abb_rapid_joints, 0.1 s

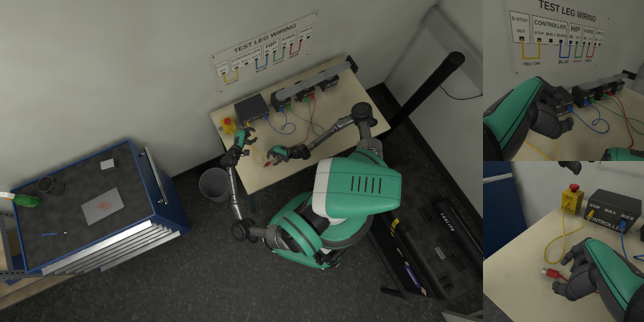R joints 78 51 -100 131 23 -56 114, 408 -7 48, 2 51 -86, 100 -6 -1, 21, tips 15 22 125, 15 72 126, 7 43 74, -10 40 66, -21 39 60. L joints 44 29 -30 98 85 -56 12, 534 2 203, -16 -75 -64, -84 44 -31, 13, tips 15 -27 124, 15 -67 125, 6 -43 74, -10 -40 66, -22 -39 60. Torso joints 274. Base. Camera 61 390 1620, 28 -16 -95, -66 -75 -6
T_ROB_R: MoveAbsJ [78.0,50.6,-99.9,130.7,23.0,-56.3,114.5], vmax, fine, tool0;
T_ROB_R: g_MoveTo 20.6;
T_ROB_R: Set_thumb [14.8,22.2,124.8];
T_ROB_R: Set_index [15.5,72.3,125.6];
T_ROB_R: Set_middle [6.5,43.3,73.8];
T_ROB_R: Set_ring [-9.6,40.3,66.1];
T_ROB_R: Set_little [-21.0,39.1,60.0];
T_ROB_L: MoveAbsJ [44.3,29.5,-29.7,97.8,84.7,-55.6,12.1], vmax, fine, tool0;
T_ROB_L: g_MoveTo 12.7;
T_ROB_L: Set_thumb [15.1,-27.3,123.8];
T_ROB_L: Set_index [15.0,-66.6,125.5];
T_ROB_L: Set_middle [6.5,-43.5,73.8];
T_ROB_L: Set_ring [-10.0,-40.0,65.9];
T_ROB_L: Set_little [-21.6,-38.9,59.8];
Set_torso [274.5];
Set_base [0.0,0.0,0.0];

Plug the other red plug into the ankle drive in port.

T_ROB_R: MoveAbsJ [74.5,46.8,-100.3,127.1,18.8,-56.4,116.4], vmax, fine, tool0;
T_ROB_R: g_MoveTo 22.6;
T_ROB_R: Set_thumb [14.9,20.7,124.7];
T_ROB_R: Set_index [15.4,73.7,125.5];
T_ROB_R: Set_middle [6.1,43.3,73.6];
T_ROB_R: Set_ring [-9.6,40.4,65.8];
T_ROB_R: Set_little [-21.1,39.1,59.2];
T_ROB_L: MoveAbsJ [44.3,29.5,-29.8,97.9,84.6,-55.5,12.2], vmax, fine, tool0;
T_ROB_L: g_MoveTo 12.6;
T_ROB_L: Set_thumb [14.6,-27.3,123.8];
T_ROB_L: Set_index [14.8,-66.3,125.4];
T_ROB_L: Set_middle [6.4,-43.6,74.0];
T_ROB_L: Set_ring [-10.0,-40.1,66.1];
T_ROB_L: Set_little [-21.4,-38.9,59.8];
Set_base [0.2,0.0,0.0];
